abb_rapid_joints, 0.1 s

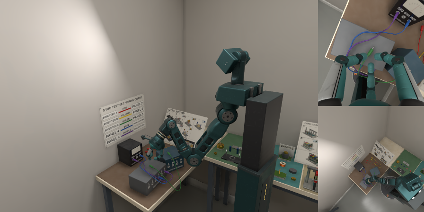R joints -40 25 130 29 -111 137, 391 300 178, 33 11 -94, 13 -99 -7, 21, tips 0 -20 151, 16 9 151, -16 9 151. Torso joints 632. Base. Camera -456 961 867, 72 -62 -31, -67 -75 -4
MoveAbsJ [-39.7,24.6,129.9,28.7,-110.6,136.8], vmax, fine, tool0;
g_MoveTo 20.9;
Set_thumb [0.0,-19.5,151.2];
Set_index [15.6,9.0,151.2];
Set_middle [-16.1,9.3,150.8];
Set_torso [632.1];
Set_base [0.0,0.0,0.0];

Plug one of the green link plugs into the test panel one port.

MoveAbsJ [-43.3,20.3,134.4,23.9,-109.2,124.1], vmax, fine, tool0;
g_MoveTo 26.4;
Set_thumb [0.0,-21.5,152.4];
Set_index [18.5,10.5,153.1];
Set_middle [-19.1,10.9,152.8];
Set_base [0.1,0.0,0.0];
